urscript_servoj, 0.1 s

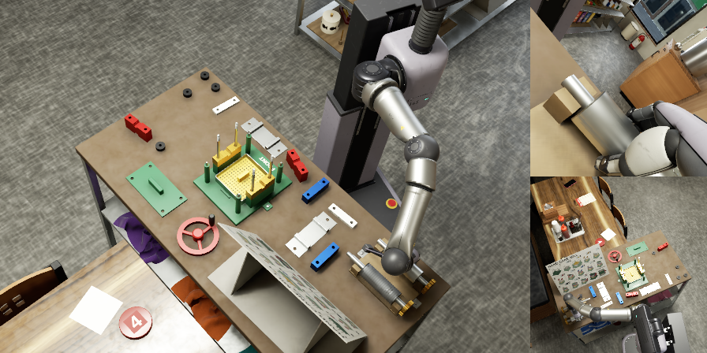R joints 101 -1 -48 59 -109 96 24, 511 -259 22, -1 0 -100, -32 95 0, 24, tips 12 23 106, 20 61 105, 3 57 107, -12 60 105. Torso joints 765. Base. Camera 1013 -1016 1646, -47 27 -84, 42 91 6
servoj([1.7570, -0.0232, -0.8407, 1.0303, -1.8947, 1.6817, 0.4128])
rq_move(181)
set_thumb([0.012, 0.023, 0.106])
set_index([0.020, 0.061, 0.105])
set_middle([0.003, 0.057, 0.107])
set_ring([-0.012, 0.060, 0.105])
set_torso([0.765])
set_base([0.000, 0.000, 0.0000])

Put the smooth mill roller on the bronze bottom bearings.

servoj([1.8154, -0.0500, -0.8576, 1.0834, -1.9093, 1.7067, 0.4077])
rq_move(229)
set_thumb([0.013, 0.059, 0.093])
set_index([0.018, 0.043, 0.100])
set_middle([0.004, 0.042, 0.102])
set_ring([-0.011, 0.047, 0.102])
